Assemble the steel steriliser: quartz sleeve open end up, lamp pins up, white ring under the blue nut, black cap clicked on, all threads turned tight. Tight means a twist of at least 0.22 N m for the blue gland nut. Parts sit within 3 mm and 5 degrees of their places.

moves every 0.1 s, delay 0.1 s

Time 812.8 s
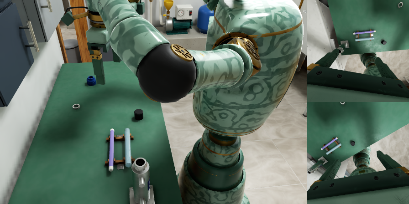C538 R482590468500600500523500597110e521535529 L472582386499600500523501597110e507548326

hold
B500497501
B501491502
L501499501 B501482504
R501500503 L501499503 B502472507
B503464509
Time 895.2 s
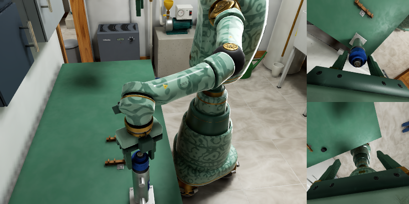C538 R486590542500600500508500600110e515535608 L493635352500600500582500557059e553577393

L501499500501448499500
L500499501500448499500
L500500501500448500500
L501500500500447500500
L501499500501447500500
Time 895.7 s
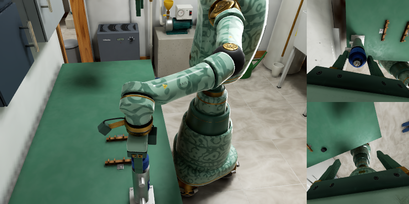C538 R486590542500600500508500600110e515535608 L493635352500600499497501600059e553577393

L500499500501448500500
L500499500501448499500
L500499501500448499500
L500500501500448500500
L501500500500448500500
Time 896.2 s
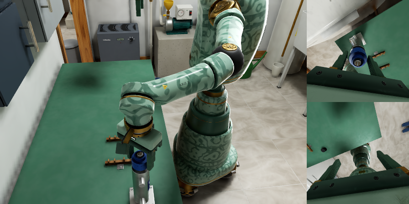C538 R486590542500600500508500600110e515535608 L493635352501600500414500551059e553577393

L501499500500448500500
L500499500500448500500
L500499500501448500500
L500499501501448500500
L500500501500448500500
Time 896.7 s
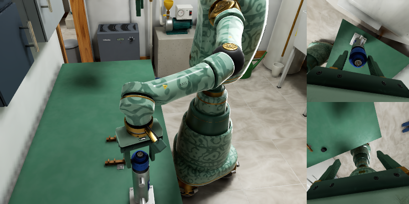C538 R486590542500600500508500600110e515534608 L493635352500600500411500455059e553577393

L501500500500448499500
L501499500500460500460
L500499501500481500460
L501499500500495500460
L501500501500500500490
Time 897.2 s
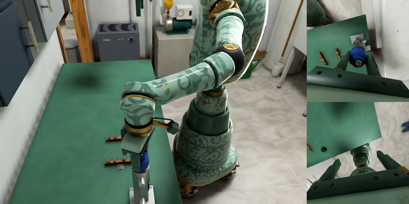C538 R486590542500600500508500600110e515534608 L493635352500600500467500406046e553577393

L501500501500501500490
L501500501500501500490
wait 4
L501500501500523500505
L501500501500545500500
L501500501500552500500
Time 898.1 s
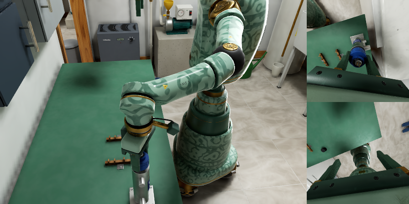C538 R486590542500600500508500600110e515535608 L493635352500600500454500411046e553577393

L501500501500553500500
L501500501500554501500
L501500501500553501500
L501500501500553501500
L501500501500554501500
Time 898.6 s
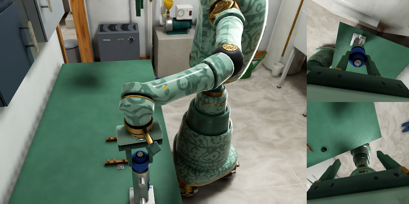C538 R486590542500600500508500600110e515534608 L493635352501600500401501489046e553578393

L501500501500554501500
L501500501500553501500
L501500501500553501500
L501500501500553501500
L501500501500554501500
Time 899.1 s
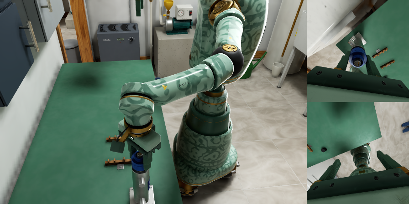C538 R486590542500600500508500600110e515535608 L493636352500600500445501583046e553578393

L501500501500554501500
L501500501500554501500
L501500501500553500500
L501500501500553500500
L501500501500553500500
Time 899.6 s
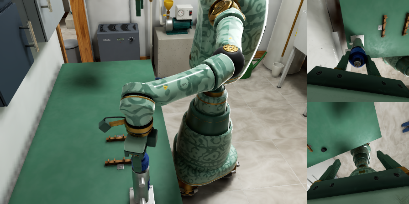C538 R486590542500600500508500600110e515535608 L493636352500600500531500595046e553578393

L501500501500554501500
L501500501500553501500
L501500501500554501500
L501500501500554501500
L501500501500554501500
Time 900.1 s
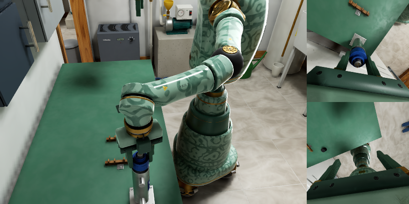C538 R486590542500600500508500600110e515534608 L493636352500600500597499526046e553579393

L501500501500554501500
L501500501500553502500e502495498
L501500501500553502500
L501500501500553501500
L501500501500550501500
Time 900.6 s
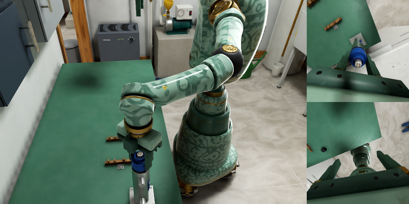C538 R486590542500600500508500600110e515535608 L493636352500600500574499433046e553579393

L501500501500532501500
L501500501501512500500
hold
hold
L501500501501501500513
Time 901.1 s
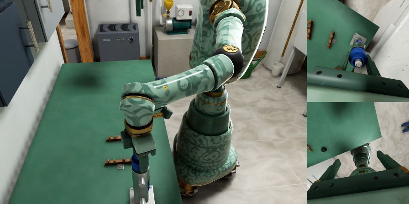C538 R486590542500600500508500600110e515535608 L493636352500600500535500406046e553579393

hold
hold
hold
L500499500500496500500
L500499500500479500500
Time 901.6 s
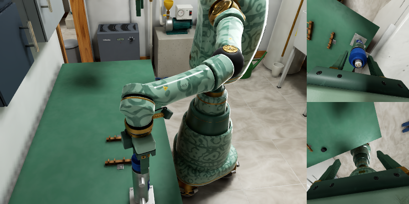C538 R486590542500600500508500600110e515535608 L493636352500600500534500406059e553579393

L501499500500461500500
L501499500500453500500
L500499500500452500500
L500499501500452500500
L500500501501452499500
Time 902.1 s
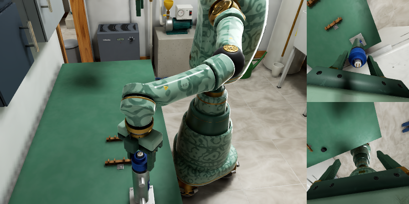C538 R486590542499600500508500600110e515535608 L493636352500600500586500449059e553578393

L501500500501452499500
L500500500500452500500
L501499500500451500500
L501499500500451499500
L500499500500452499500
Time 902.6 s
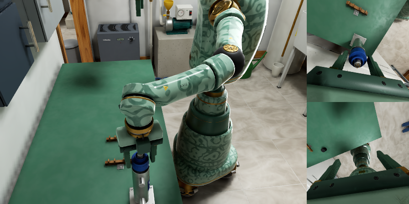C538 R486590542500600500508500600110e515535608 L493636352500600500593500538059e553578393

L500500501501452500500
L501500501501451500500
L501499500500452499500
L500499500500452499500
L500500500500455500494
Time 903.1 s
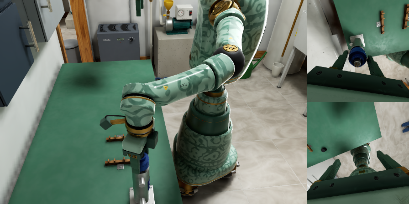C538 R486590542499600500508500600110e515535608 L494636352500600500525500597059e553578393

L500500500500472500500
hold
L500499501500499500494
hold
L501499501500500500494
